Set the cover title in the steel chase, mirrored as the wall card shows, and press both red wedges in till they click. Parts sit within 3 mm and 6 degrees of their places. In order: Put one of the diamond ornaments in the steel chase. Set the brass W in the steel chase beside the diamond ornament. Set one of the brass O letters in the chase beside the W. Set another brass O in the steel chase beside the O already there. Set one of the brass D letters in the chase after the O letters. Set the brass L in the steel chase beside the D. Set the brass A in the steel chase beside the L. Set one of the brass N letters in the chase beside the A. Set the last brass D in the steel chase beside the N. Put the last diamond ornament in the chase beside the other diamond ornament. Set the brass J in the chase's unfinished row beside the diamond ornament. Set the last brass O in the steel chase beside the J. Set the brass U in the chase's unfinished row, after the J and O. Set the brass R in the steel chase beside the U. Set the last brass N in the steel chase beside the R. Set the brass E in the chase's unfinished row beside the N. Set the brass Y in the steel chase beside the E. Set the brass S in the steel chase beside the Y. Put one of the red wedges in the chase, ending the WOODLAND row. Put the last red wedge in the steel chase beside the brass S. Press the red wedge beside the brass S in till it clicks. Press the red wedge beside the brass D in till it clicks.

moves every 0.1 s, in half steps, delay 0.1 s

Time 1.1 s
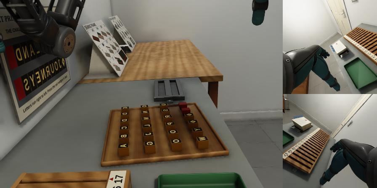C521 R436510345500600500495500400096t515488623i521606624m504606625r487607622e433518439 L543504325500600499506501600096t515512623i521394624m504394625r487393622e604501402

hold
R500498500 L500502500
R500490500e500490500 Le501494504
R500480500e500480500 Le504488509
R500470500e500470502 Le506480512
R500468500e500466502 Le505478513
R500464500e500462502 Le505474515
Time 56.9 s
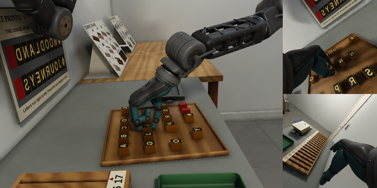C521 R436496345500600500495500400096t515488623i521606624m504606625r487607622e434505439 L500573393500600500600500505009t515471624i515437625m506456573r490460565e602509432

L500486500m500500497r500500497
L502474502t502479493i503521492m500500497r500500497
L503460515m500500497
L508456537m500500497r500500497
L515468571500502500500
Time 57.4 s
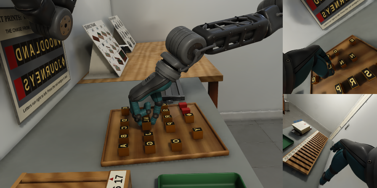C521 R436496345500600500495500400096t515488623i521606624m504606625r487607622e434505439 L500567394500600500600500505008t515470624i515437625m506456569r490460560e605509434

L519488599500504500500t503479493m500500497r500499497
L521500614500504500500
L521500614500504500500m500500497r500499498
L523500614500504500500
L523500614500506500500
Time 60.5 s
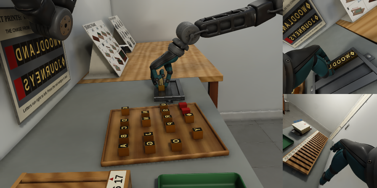C521 R436496345500600500495500400096t515488623i521606624m504606625r487607622e434505439 L516572474500600500600500495009t516470624i515437625m507455563r490457556e627502478

Lt501489497i502511497
L502498500t500501500i500501500
Lt500502500i500498500
L500496500t500504500i500496500
L500488500t500508500i500492500m500500502r500501502
L498476498i500492500m500500506r500501505
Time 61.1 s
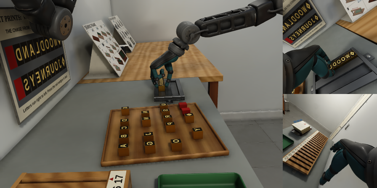C521 R436496345500600500495500400096t515488623i521606624m504606625r487607622e434505439 L516571474500600500600500495016t515475624i515432625m507455564r490458556e627502478

L498466491i500495500m500502507r500502508
L493464478m500501507r500502506
L484476445500498500500m500500505r500501505
L473490412m500500504
L468500388500496500500r500500502
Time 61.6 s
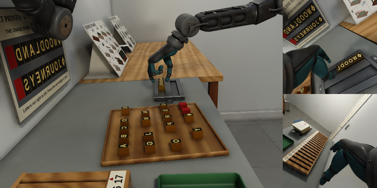C521 R436496345500600500495500400096t515488623i521606624m504606625r487607622e434505439 L513565464500600500600500496023t515480624i515427625m507456573r490460565e626504473

L467500384
L466500386500496500500
L464500385500496500500
L464502385500496500500
L467502384500496500500
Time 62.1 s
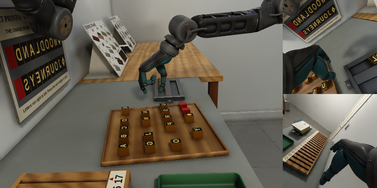C521 R436496345500600500495500400096t515488623i521606624m504606625r487607622e434505439 L505565436500600500600500499023t515480624i515427625m507457574r490460566e615510456

L468500386500496500500
L466500386500496502500
L466500386500496502500
L466500386500496500500
L466500386500496500500
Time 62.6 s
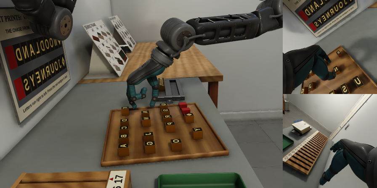C521 R436496345500600500495499400096t515488623i521606624m504606625r487607622e434505439 L496565407500600500600500502023t515480624i515427625m507457574r490460566e603511439

L466500386500496500500
L466500386500496500500
L468500388500496500500
L470504399
L475508412
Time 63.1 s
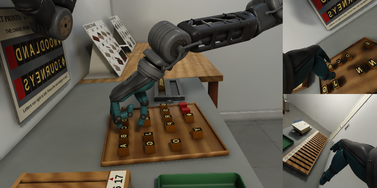C521 R436496345500600499495499400096t515488623i521606624m504606625r487607622e434505439 L488566379500600501600500505023t515480624i515427625m507457574r490460566e588506423

L481508438
L490506461
L498504483
hold
hold
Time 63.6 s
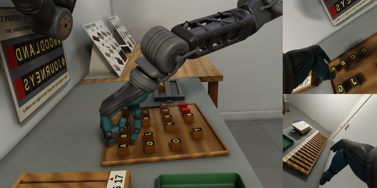C521 R436496345500600500495500400096t515488623i521606624m504606625r487607622e434505439 L485567370500600500600500505023t515480624i515427625m507457574r490460566e582503418

hold
L498516502t500496500i500504500
L496528501
L498532502i500504500
L500524500t500497500i500504500
L500514500t500497500i500504500
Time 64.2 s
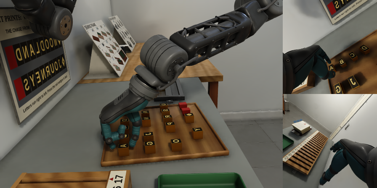C521 R436496345500600500495500400096t515488623i521606624m504606625r487607622e434505439 L485572370500600500600500505017t515476624i515431625m507457574r490460566e580503418

Li500504500
Lt500497500i500505500
Lt500497500i500505500
Lt500497500i500505500
Li500504499
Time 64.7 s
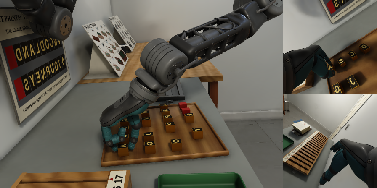C521 R436496345500600500495500400096t515488623i521606624m504606625r487607622e434505439 L485573370500600500600500505011t515473624i515437626m507457574r490460566e580503419

Lt501489497i502511496m500499498r500499498
Lt501480494i503519493m500500497r500500497
L500488500t502477493i504520492m500500497
L502474502t502477493i504521492m500500497r500500497
L505458515m500500497r500500497
L510454535m500500497
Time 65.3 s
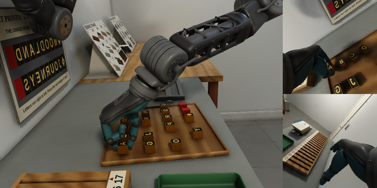C521 R436496345500600500495500400096t515488623i521606624m504606625r487607622e434505439 L485570370500600500600500505009t515471624i518438625m507456570r490460562e582504419

L520468566m500500497r500500497
L528488593500502500500
L533500608500504500500t504478493m500500497r500499497
L533500610
L533500608500504500500m500500497
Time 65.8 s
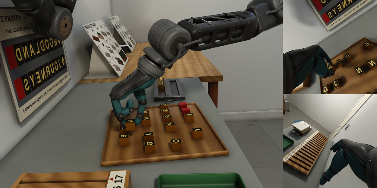C521 R436496345500600500495500400096t515488623i521606624m504606625r487607622e434505439 L491564390500600500600500504009t515471624i519438625m507456566r490459558e597509430

L534502610500504500500m500499498r500499499
L534502610500504500500
L533500610502504500500
L533500608502504500500t505478492m500499499r499499499
L533500608500504500500e544498567
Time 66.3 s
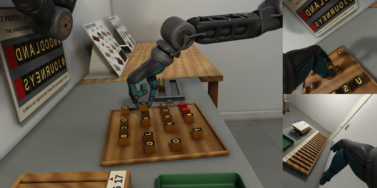C521 R436496345500600500495500400096t515488623i521606624m504606625r487607622e434505439 L500565417500600500600500501009t515471624i519438625m507455564r490458557e610510446

L533500608500504498500e542494569
L533500610500504498500e540490567
L533500608500504500500e543486563
L534500610500504500500
L534500610502504500500
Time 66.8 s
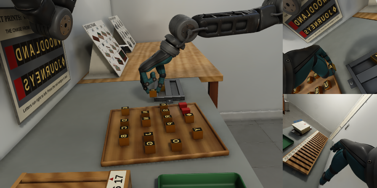C521 R436496345500600500495500400096t515488623i521606624m504606625r487607622e434505439 L508565444500600499600500497009t517471624i519438626m507455563r489457556e621508462

L533502606
L529506591500502500500
L521512572
L512518540
L507522516
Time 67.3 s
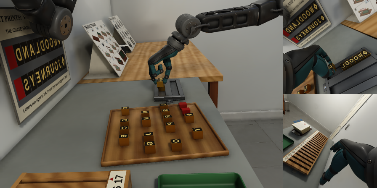C521 R436496345500600500495500400096t515488623i521606624m504606625r487607622e434504439 L515566467499600500600501496009t517471624i519438626m507455563r489457556e627503474

L500514500t504479493i501522491
L500506500
hold
L500500500
hold
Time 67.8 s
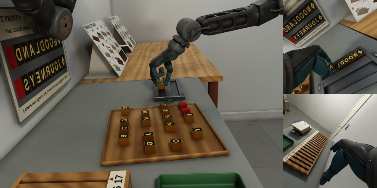C521 R436496345500600500495500400096t515488623i521606624m504606625r487607622e434505439 L515569468500600500600500496010t519471624i518438625m507455563r489457556e627503474

hold
L500500500500502500500
L502502500500506500500
L502506502500510498500
L502510502500508498500
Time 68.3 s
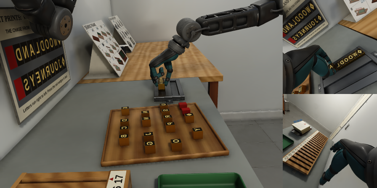C521 R436496345500600500495500400096t515488623i521606624m504606625r487607622e434505439 L516569468500600500600500492010t519471624i518438625m507455563r489457556e627503473

L500510502500504500500
L500512502
L501512504
L499510504t500479493
L500506502
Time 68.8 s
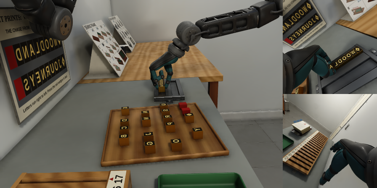C521 R436496345500600500495500400096t515488623i521606624m504606625r487607622e434505439 L515572469500600500600500490010t519471624i518438625m507455563r489457556e627504472

hold
hold
L500500500t501486496i501514495
Lt500497499i500504499
L500498500t500502500i500499500
L500496500t500503500i500496500
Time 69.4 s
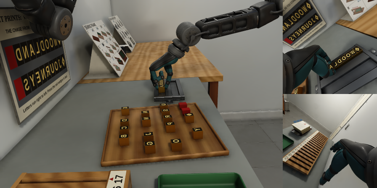C521 R436496345500600500495500400096t515488623i521606624m504606625r487607622e434505439 L515572469500600500600500490011t518472624i518438625m507455563r489457556e627504472

L500488500t500506500i500493500m500500501r500500501
L500478498t498508500i499490500m500501505r500501505
L497468493t497505500i498492500m500502507r501503506
L494464480i498496500m500502508r501503507
L483474449500498500500m500500506r500501505
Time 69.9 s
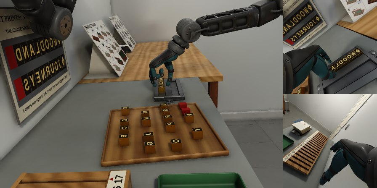C521 R436496345500600500495500400096t515488623i521606624m504606625r487607622e434505439 L515568468500600500600500490023t516480624i516427626m507456568r490459561e627504472

L473490418500494500500m500500504r500500504
L468500398500490500500
L469502394500490500500m499500502
L469502392500490500500
L467500392500490500500
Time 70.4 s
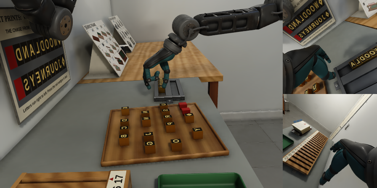C521 R436496345500600500495500400096t515488623i521606624m504606625r487607622e434505439 L509565447500600500600500496023t515480624i515427626m506457574r490460566e619508460

L465500394500488500500
L466502396500488500500
L470506405500492500500
L475508419500494500500
L483508441
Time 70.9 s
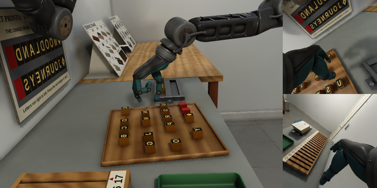C521 R436496345500600499495499400096t515488623i521606624m504606625r487607622e434505439 L501566421500600500600500505023t515480624i516427626m506457574r490460566e609511447

L490504465
L495502485
hold
hold
hold
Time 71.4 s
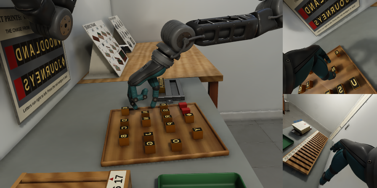C521 R436496345500600500495500400096t515488623i521606624m504606625r487607622e434505439 L498567414500600500600500506023t515480624i516427626m506457574r490460566e606511445

L502516500t500495500i500505500
L502530498500502500500
L502534500i500505500
L500524500t499496500i499505500
L500514502i499505500
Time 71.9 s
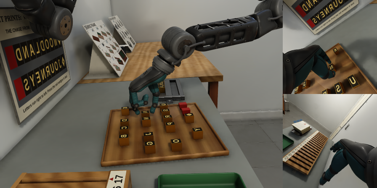C521 R436496345500600500495500400096t515488623i521606624m504606625r487607622e434505439 L499573414500600500600500505016t515475624i516432626m506457574r490460566e606511445

Lt500497500i500506500
Lt500496500i500506500
Lt500496500i500507500
Lt501496499i501506498
Lt501487496i502514495m500500497r500500498
